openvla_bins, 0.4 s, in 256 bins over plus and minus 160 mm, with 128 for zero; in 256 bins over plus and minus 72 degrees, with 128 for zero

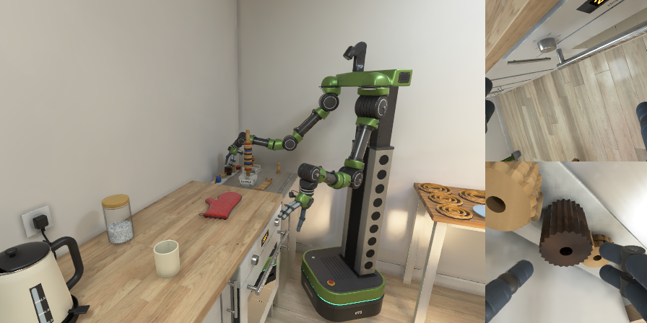R -111 21 1979, -36 93 9, 41 25 -88, 60, tips 0 -39 145, 12 38 147, -12 38 146. L 213 269 1139, -54 82 -17, 60 52 60, 126, tips 0 75 145, 12 -74 147, -12 -74 147. Base. Camera 1513, -1 -96 -28

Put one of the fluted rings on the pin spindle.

128 137 131 128 128 128 113 128 132 128 128 124 128 128 124 128 128 128 128 128 128 128 255 128 128 128 128 128 128 128 128 128 128 128 128
